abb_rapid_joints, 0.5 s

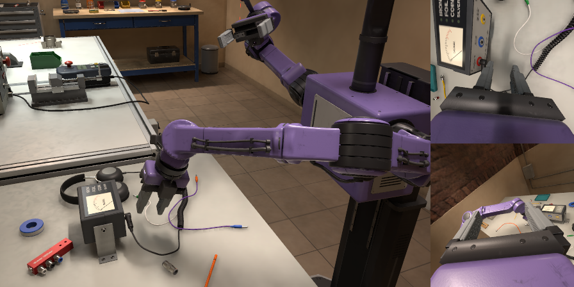R joints 143 72 88 136 88 36 48, 379 -62 447, 61 79 -7, 74 -59 -33, 94. L joints 118 27 59 83 95 62 -56, 635 85 94, 34 -24 -91, -94 -9 -33, 39. Torso joints 667. Base. Camera 691 800 610, -25 -86 -45, -96 27 2
T_ROB_R: MoveAbsJ [143.3,72.0,88.4,135.5,88.4,36.4,47.9], vmax, fine, tool0;
T_ROB_R: g_MoveTo 94.0;
T_ROB_L: MoveAbsJ [117.7,26.9,59.1,82.6,95.2,62.2,-55.7], vmax, fine, tool0;
T_ROB_L: g_MoveTo 38.5;
Set_torso [666.7];
Set_base [0.0,0.0,0.0];

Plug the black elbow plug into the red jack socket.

T_ROB_R: MoveAbsJ [143.3,72.0,88.4,135.5,88.3,36.4,47.9], vmax, fine, tool0;
T_ROB_L: MoveAbsJ [128.1,34.0,59.6,94.9,94.9,68.3,-53.1], vmax, fine, tool0;
T_ROB_L: g_MoveTo 59.5;
Set_base [-0.3,0.0,0.0];
